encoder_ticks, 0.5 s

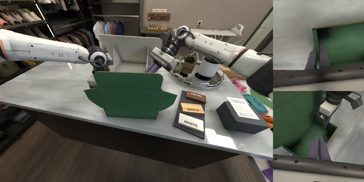R joints 91 25 -85 62 -46 85 -78, 510 -20 142, -31 66 -68, 90 43 0, 5. L joints 113 28 -122 96 -71 69 55, 477 142 26, 0 0 -100, -6 -100 0, 9. Torso joints 380. Base. Head 0 45. Camera 151 0 432, 71 0 -70, 0 -100 0
3083,2331,1083,2748,1527,3019,1157,5,3337,2369,663,3142,1243,2831,2679,9,380,0,0,2048,2049,2556

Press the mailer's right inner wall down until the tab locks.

3162,2505,1007,2981,1427,2865,1459,60,3383,2387,693,3143,1283,2885,2657,34,382,0,0,2048,2049,2556
